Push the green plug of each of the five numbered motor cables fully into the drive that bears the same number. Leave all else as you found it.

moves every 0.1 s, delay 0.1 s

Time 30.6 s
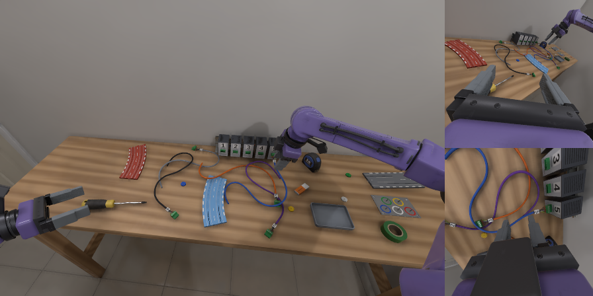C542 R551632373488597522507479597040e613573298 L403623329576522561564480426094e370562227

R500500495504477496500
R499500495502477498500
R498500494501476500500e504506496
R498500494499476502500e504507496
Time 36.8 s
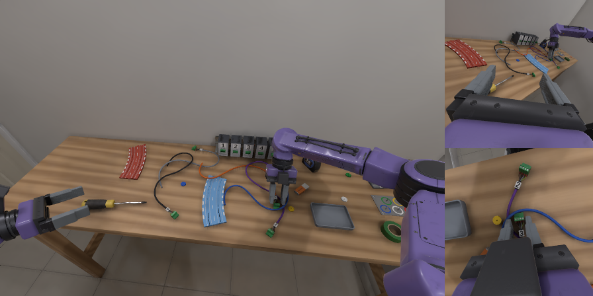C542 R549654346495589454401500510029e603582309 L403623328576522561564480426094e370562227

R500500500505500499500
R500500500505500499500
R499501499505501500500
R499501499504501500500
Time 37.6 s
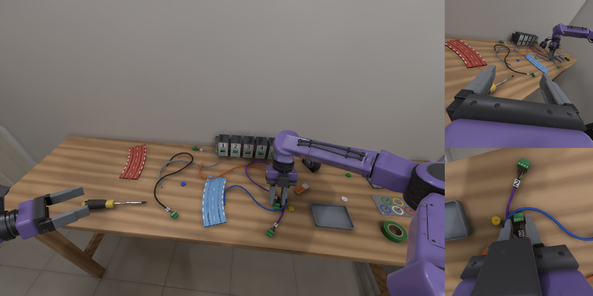C542 R548655346496593464401500511029e606582307 L403623328576522561564480426094e370562227

R500501499
hold
hold
hold
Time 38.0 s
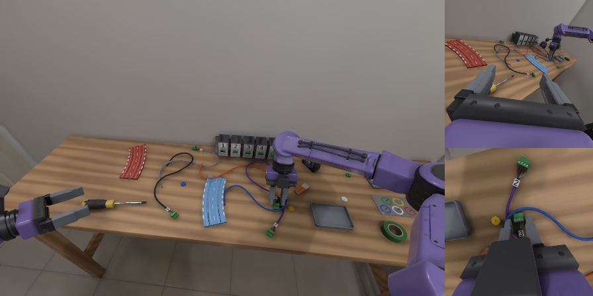C542 R548655346497594466401500511029e606582306 L403623328576522561564480426094e370562227

R500500500500500500471
hold
hold
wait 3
R498489509501500500500
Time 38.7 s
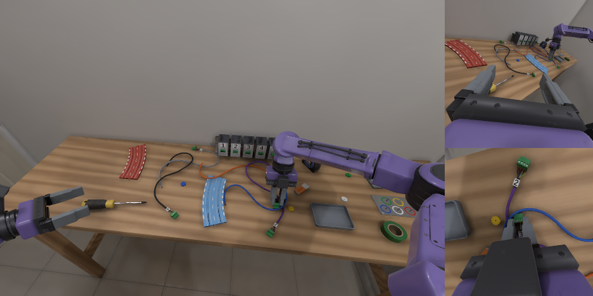C542 R548655346497594466401500511019e606582306 L403623328576522561564480426094e370562227

R496477517502500501500
R488460517504500501500
R481448510506501501500e497485502
R476440503508500501500
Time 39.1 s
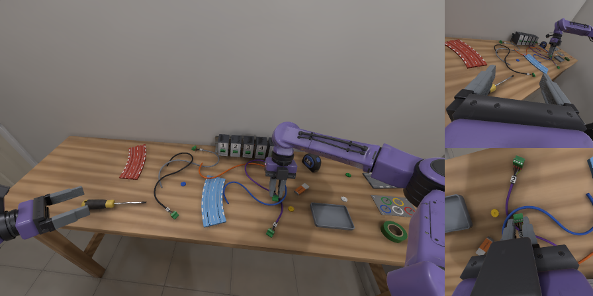C542 R545644350495595470401499511019e605578307 L403623328576522561564480426094e370562227

R475437501509500502500
R474436500509500502500
R473437500509501502500
R473437500509501502500
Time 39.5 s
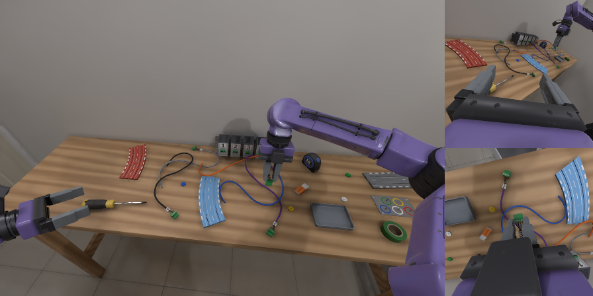C542 R536623351493598480401496512019e604570307 L403623328576522561564480426094e370562227

R473437500509501502500e488475503
R474436500509501502500e486475503
R474436500509501502500e483474504
R474436500509501502500
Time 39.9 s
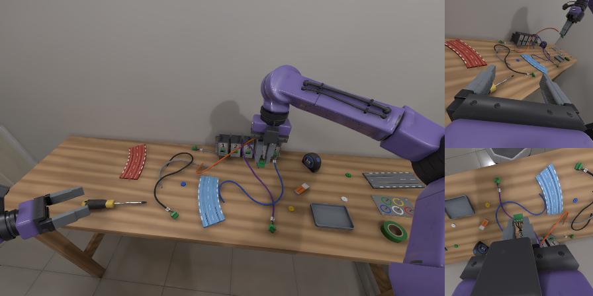C542 R527601351491599491401492512019e599561308 L403623328576522561564480426094e370562227

R473436500509501502500
R473437500509501501500
R474438500509501501500
R477443500508501501500e477472498
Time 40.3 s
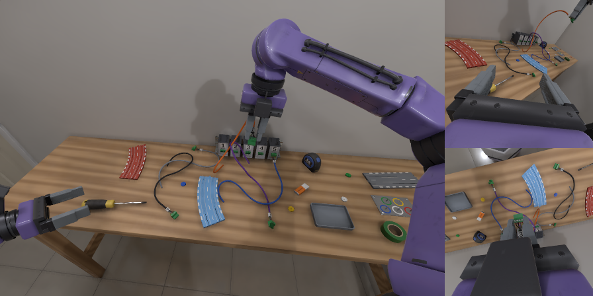C542 R518579351490599501401490512019e592550308 L403623328576522561564480426094e370562227

R480450499507501502500e479477498
R484461500506501502500
R488471500
R493483500503500501500
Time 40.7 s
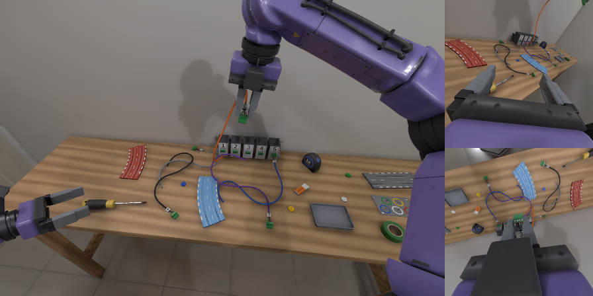C542 R512564351488599508402487513019e585543307 L403623328576522561564480426094e370562227

R497492500
R499498500501500500500
hold
hold
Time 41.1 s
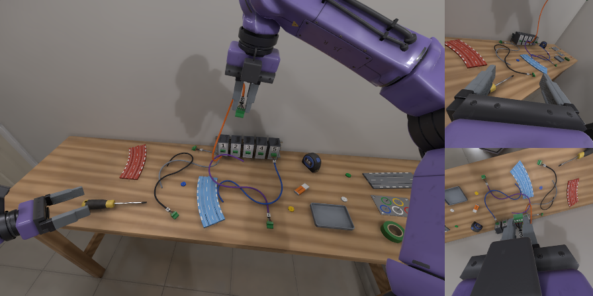C542 R511563351488599510402487512019e584542307 L403623328576522561564480426094e370562227

hold
hold
R501499500
hold
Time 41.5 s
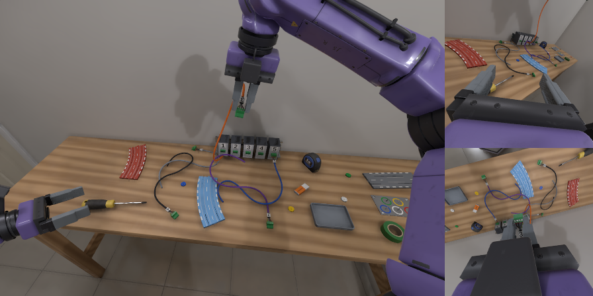C542 R511563351488599509402487513019e584542307 L403623328576522561564480426094e370562227

hold
R500500500
hold
hold
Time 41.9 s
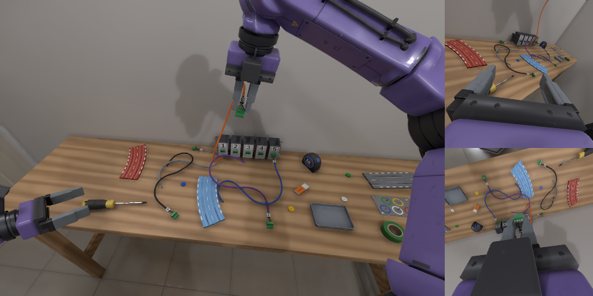C542 R511562351488599509402487513019e584542307 L403623328576522561564480426094e370562227

hold
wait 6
R503500499499505501500
R506500497498511501500
R509501495497517502500
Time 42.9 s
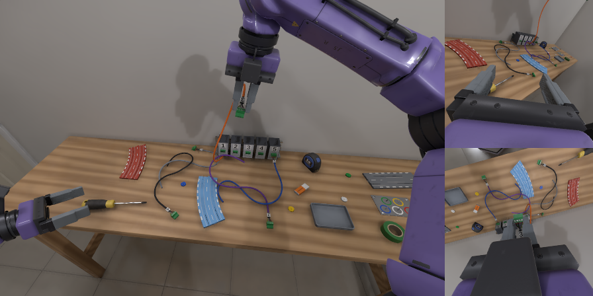C542 R512563351488599509403486518019e585542306 L403623328576522561564480426094e370562227

R511501494497520502500
R512502493497522503500
R513502494496524503500
R512502493496524504500
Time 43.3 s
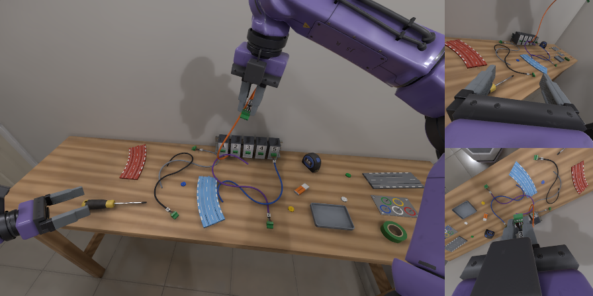C542 R516563348487599509411484542019e589540303 L403623328576522561564480426094e370562227

R512501494496524504500e514501491
R512501494497524504500e514502491
R513501494497524504500e514502491
R512502494498524504500
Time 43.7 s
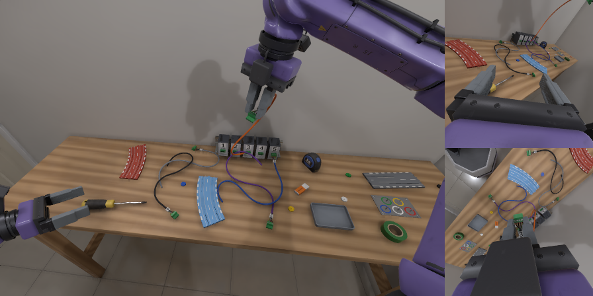C542 R520563346484598509427483566019e594541300 L403623328576522561564480426094e370562227

R512502494498524504500
R512502494499524504500
R512501495499524505500
R512502495499523505500
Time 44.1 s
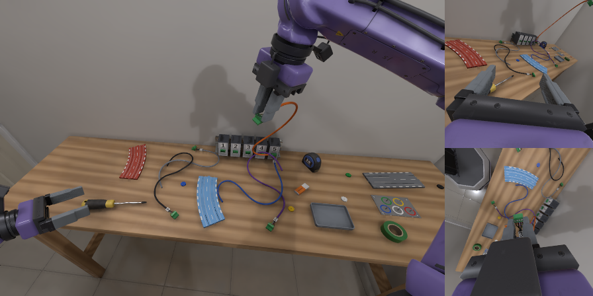C542 R524564345482598512450480584019e600541296 L403623328576522561564480426094e370562227

R512504497499523505500
R510508499499524504500
R508512502498524504500
R505518507498524503500e507507499
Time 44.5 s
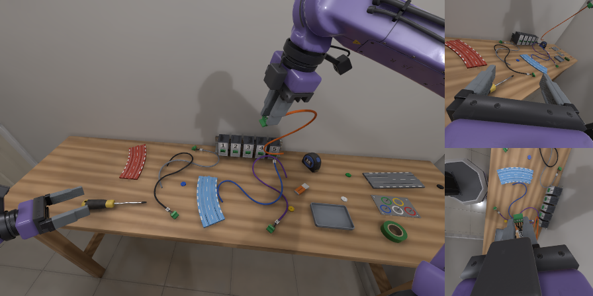C542 R527567344481597516477480595019e604542292 L403623328576522561564480426094e370562227

R503523511498524504500
R500529514497524503500
R499533517497524504500 L500500500
R498535518497524504500
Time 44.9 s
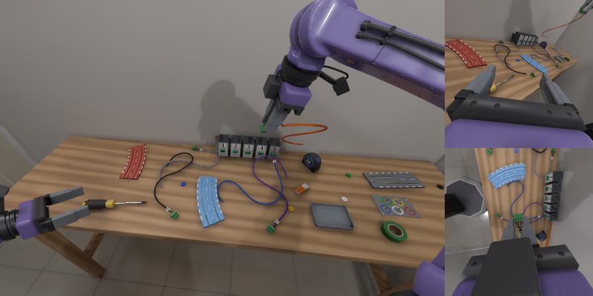C542 R528576348481597518505483598019e605545293 L403623328576522561564480426094e370562227

R498535518498524504500
R498535519498524504500
R498535519499523504500
R497534519499523504500e498507508
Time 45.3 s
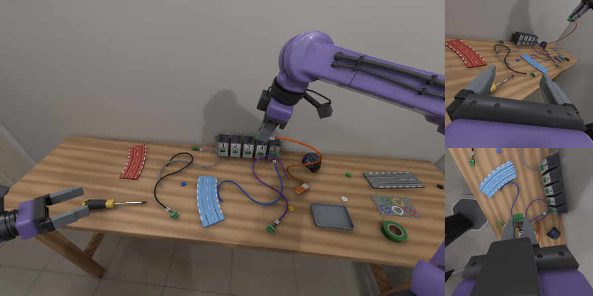C542 R527588355482596520534487593019e605546295 L403623328576522561564480426094e370562227

R497535518499524505500
R498535519499524505500
R498535519500524505500
R498534519501524505500
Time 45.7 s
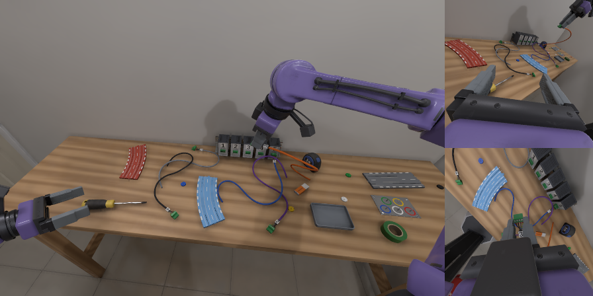C542 R526600361483596524559490580019e603548298 L403623328576522561564480426094e370562227

R498534519501524505500
R498534519501524505500e491505511
R498534519501524505500
R498534519501524505500
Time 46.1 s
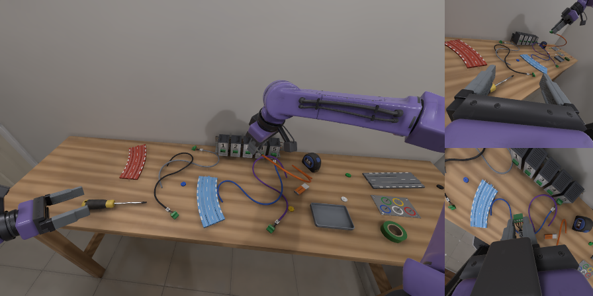C542 R526612368486595529580494560019e600550302 L403623328576522561565480426094e370562227

R498534519502524504500
R499534519502524504500
R499534519503524504500e484504513
R499534519503524504500
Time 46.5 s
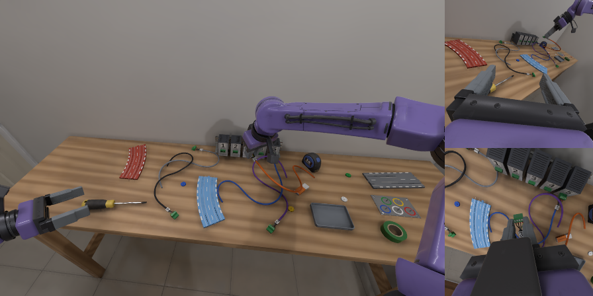C542 R525624374490593534594497535019e595550306 L403623328576522561565480426094e370562227

R499534519503524504500
R499533519503523504500
R499533519504523504500
R499530519504521503500
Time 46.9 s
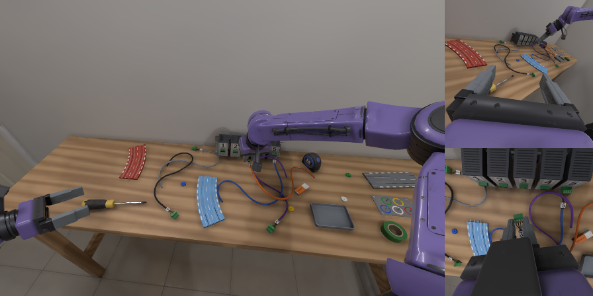C542 R525635381496592539600501507019e587551311 L403623328576522561565480426094e370562227

R500527520503518502500e478510514
R501520521502512501500
R502514520
R502507516501502501500
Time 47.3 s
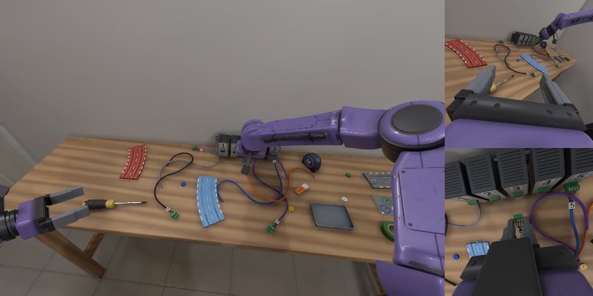C542 R525643388501591542600503491019e580555315 L403623328576522561565480426094e370562227

R501503509
hold
R500500501
hold
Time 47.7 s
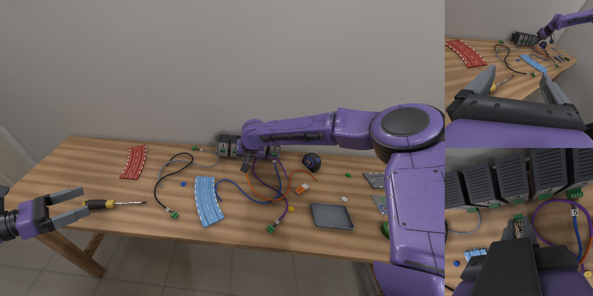C542 R525644390501591542599504490019e580556316 L403623328576522561564480426094e370562227

hold
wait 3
R503500506500501500500
R506500512
R507501514499501500500
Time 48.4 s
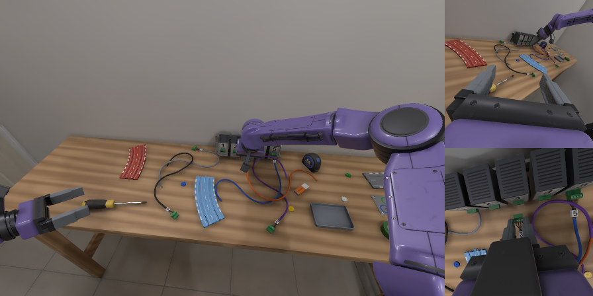C542 R526644392501591542599504490019e579557317 L403623328576522561564480426094e370562227

R505500511
R502500507
hold
hold
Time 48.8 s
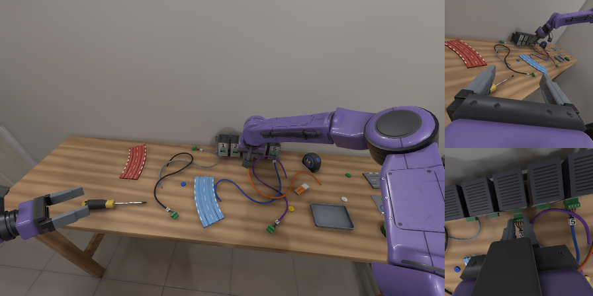C542 R527645395501591541599504489019e578558317 L403623328576522561564480426094e370562227

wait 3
R501499501
R501499502
R501500503
R501501504
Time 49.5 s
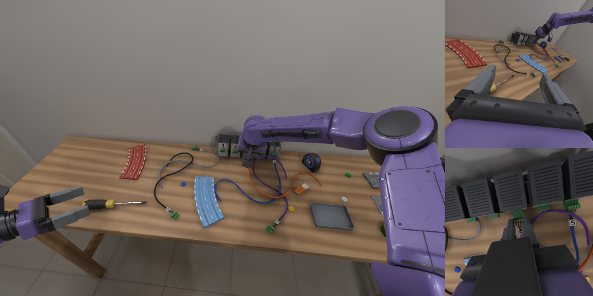C542 R527644395501591541599504489019e578558317 L403623328576522561564480426094e370562227

R501503505
R501504506501500500500
R501505507
R501506508
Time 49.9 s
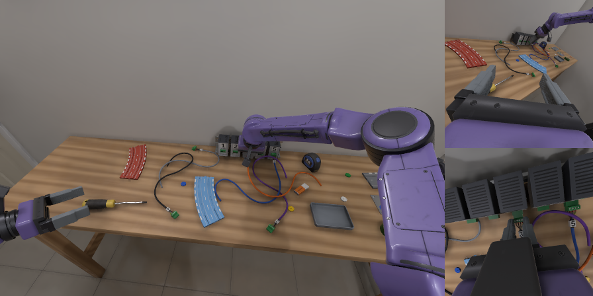C542 R527644397501591541599504489019e578559319 L403623329576522561564481426094e370562228

R502507509
R502507509
R502507510
R502507509501501500500
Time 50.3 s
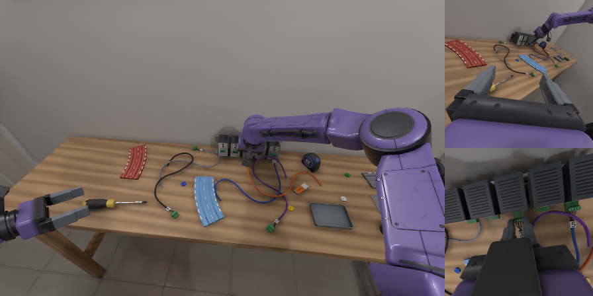C542 R527645398501591541599504490019e577559320 L403623329576522561564481426094e370563229

hold
hold
hold
R501504504
R501501501500500500510
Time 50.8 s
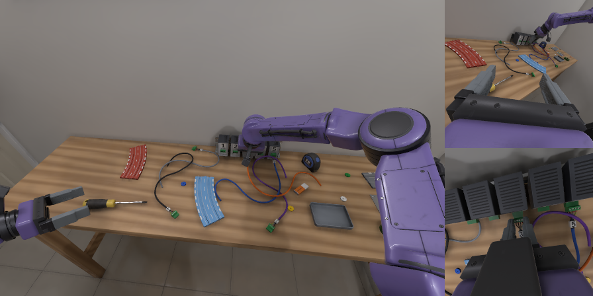C542 R527644398501591541599504489019e577559319 L403623329576522561564481426094e370563228

R500500500500500500506
R499500497
R499502491498500498500
R499506487496500497500e498503502
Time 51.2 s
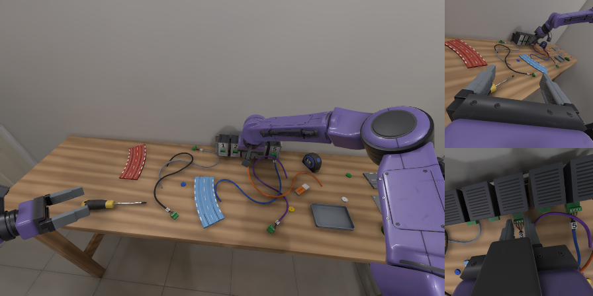C542 R527645396502591541599503489025e577558318 L403623328576522561564480426094e370562227

R499509489495499497500
R499507494
hold
R500501498500500500500
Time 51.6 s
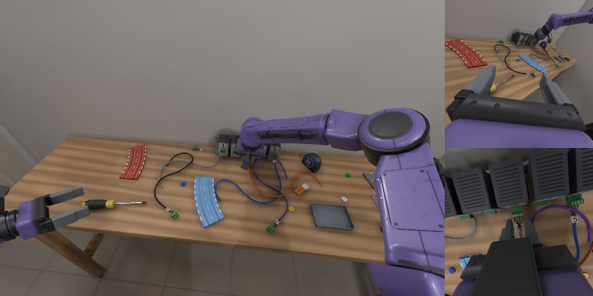C542 R527647393504593537599500490025e577559318 L403623328576522561564480426094e370562227

hold
hold
hold
R500500501500500500489
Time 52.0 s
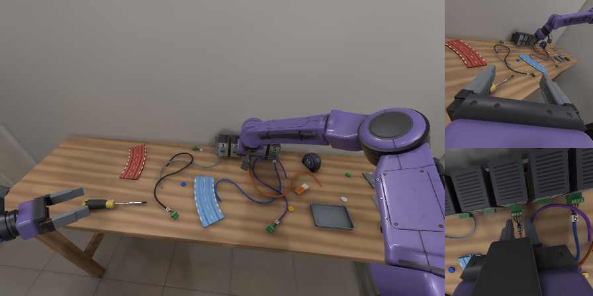C542 R527647393504593537599500490025e577559318 L403623328576522561564480426094e370562227

hold
hold
hold
R500499501500500500496
R501499504
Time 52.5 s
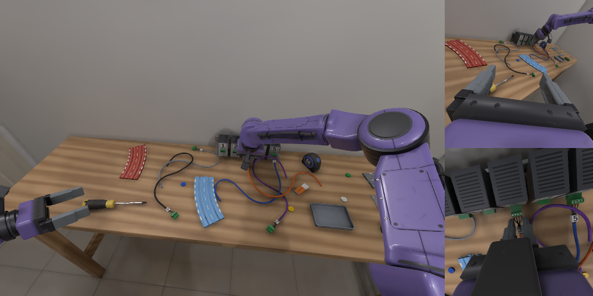C542 R527648393504593537599500489017e577559318 L403623328576522561564480426094e370562227

R501499508501500500500
R502500511
R502500514503500500500
R502502515
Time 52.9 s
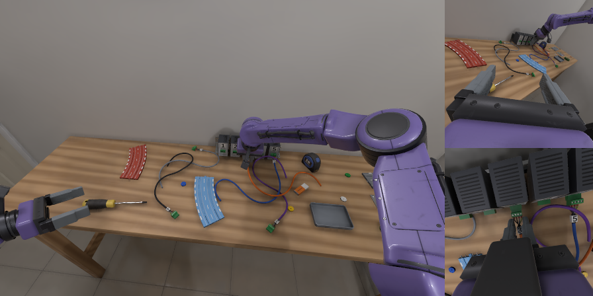C542 R527647395504593536599500490018e576560320 L403623329576522561564481426094e370563228

R502502516503500500504
R502503517
R503503518
R502503517
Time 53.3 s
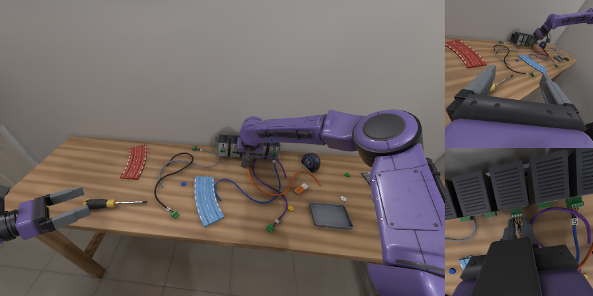C542 R527648396504593537599500490017e575561321 L403623329576522561564481426094e370563229

R502502515
hold
hold
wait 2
R502501510502500500500
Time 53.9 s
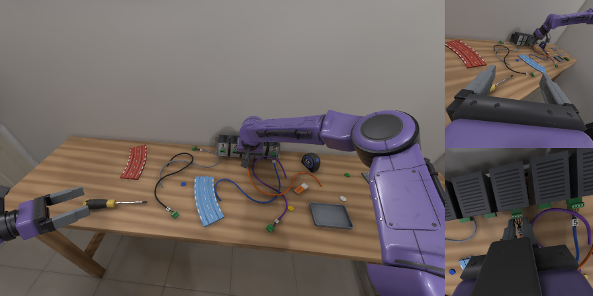C542 R527648396504593536599500490017e575561321 L403623329576522561564481426094e370563229

R501500504500500500500
R501500501
R500500499
R500500498
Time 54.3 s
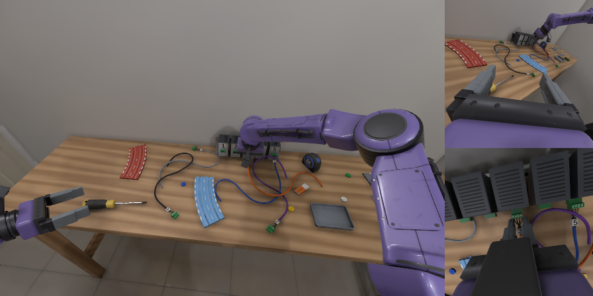C542 R527648394504593536599500490017e576560319 L403623328576522561564480426094e370562227

hold
R500500499
R500500500500500500510
R500500500500500500509
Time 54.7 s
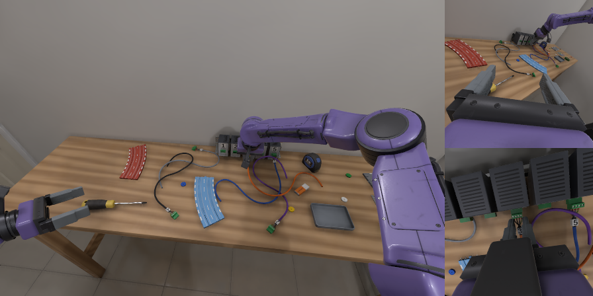C542 R527648394504593537599500490017e576560318 L403623328576522561564480426094e370562227

hold
R500500500
hold
hold
